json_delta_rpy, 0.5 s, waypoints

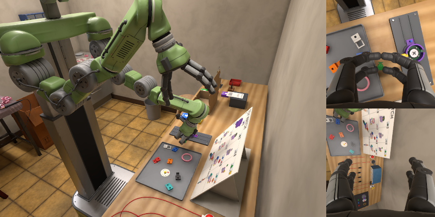R 694 -94 486, 41 11 -90, 90 8 42, 126, tips 18 -74 147, 18 74 147, -18 74 147, -18 -74 147. L 569 158 52, -36 11 -93, 29 96 0, 0, tips 18 7 130, 18 -6 130, -18 -13 130, -18 12 131. Base. Camera 866 -565 748, -41 74 -53, 89 46 -5

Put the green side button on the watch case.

{"right": {"position": {"x": -0.1, "y": 0.4, "z": 0.1}}, "left": {"position": {"x": -3.0, "y": 41.6, "z": -0.3}, "rotation": {"roll": 0.0, "pitch": 0.1, "yaw": 40.9}, "thumb": {"thumb_x": 0.0, "thumb_y": -0.8, "thumb_z": -0.3}, "index": {"index_x": 0.0, "index_y": 1.2, "index_z": -0.7}, "middle": {"middle_x": 0.0, "middle_y": 2.9, "middle_z": -1.3}, "ring": {"ring_x": 0.0, "ring_y": -2.9, "ring_z": -1.3}}, "base": {"forward": 0.0, "left": 0.1, "turn_left": 0.0}}
